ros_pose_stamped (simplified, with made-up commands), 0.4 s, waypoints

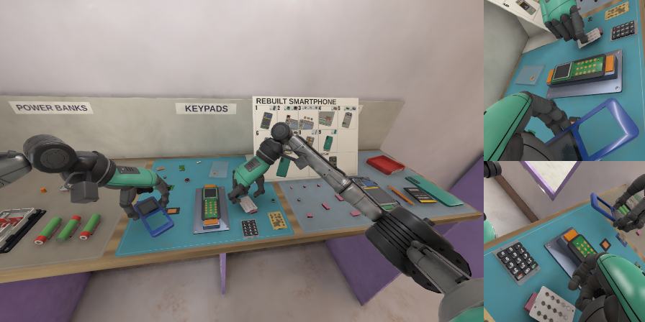R 516 -186 21, 0 0 -100, -16 99 0, 28, tips 16 18 107, 16 77 107, 6 44 74, -10 41 66, -21 39 59. L 523 73 58, 0 0 -100, -44 90 0, 47, tips 15 -14 124, 23 -76 125, 7 -76 125, -10 -43 56, -22 -42 51. Base. Camera 169 -30 414, 78 -29 -55, -32 -95 6
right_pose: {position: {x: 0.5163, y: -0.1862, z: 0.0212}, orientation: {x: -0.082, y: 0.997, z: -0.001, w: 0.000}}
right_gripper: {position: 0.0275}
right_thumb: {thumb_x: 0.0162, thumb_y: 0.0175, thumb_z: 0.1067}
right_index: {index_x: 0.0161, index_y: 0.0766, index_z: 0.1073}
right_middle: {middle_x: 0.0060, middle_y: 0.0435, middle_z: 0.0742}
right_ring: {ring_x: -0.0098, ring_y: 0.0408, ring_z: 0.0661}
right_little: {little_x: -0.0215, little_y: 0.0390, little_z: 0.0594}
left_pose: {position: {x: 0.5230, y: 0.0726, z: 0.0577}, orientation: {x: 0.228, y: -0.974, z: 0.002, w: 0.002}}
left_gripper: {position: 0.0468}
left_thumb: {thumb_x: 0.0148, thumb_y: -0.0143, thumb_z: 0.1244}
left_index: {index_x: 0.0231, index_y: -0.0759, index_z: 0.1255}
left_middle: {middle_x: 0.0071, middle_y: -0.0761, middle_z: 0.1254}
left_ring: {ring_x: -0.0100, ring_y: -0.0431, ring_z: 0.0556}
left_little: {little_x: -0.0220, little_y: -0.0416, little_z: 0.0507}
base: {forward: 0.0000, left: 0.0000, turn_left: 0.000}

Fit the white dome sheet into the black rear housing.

right_pose: {position: {x: 0.5163, y: -0.1856, z: -0.0003}, orientation: {x: -0.081, y: 0.997, z: -0.001, w: 0.001}}
right_gripper: {position: 0.0277}
right_thumb: {thumb_x: 0.0163, thumb_y: 0.0177, thumb_z: 0.1067}
right_index: {index_x: 0.0159, index_y: 0.0765, index_z: 0.1074}
right_middle: {middle_x: 0.0060, middle_y: 0.0436, middle_z: 0.0736}
right_ring: {ring_x: -0.0098, ring_y: 0.0408, ring_z: 0.0662}
right_little: {little_x: -0.0210, little_y: 0.0391, little_z: 0.0588}
left_gripper: {position: 0.0313}
left_thumb: {thumb_x: 0.0161, thumb_y: -0.0347, thumb_z: 0.1214}
left_index: {index_x: 0.0220, index_y: -0.0662, index_z: 0.1237}
left_middle: {middle_x: 0.0069, middle_y: -0.0671, middle_z: 0.1233}
left_ring: {ring_x: -0.0101, ring_y: -0.0433, ring_z: 0.0556}
left_little: {little_x: -0.0217, little_y: -0.0416, little_z: 0.0506}
base: {forward: 0.0001, left: 0.0000, turn_left: 0.000}
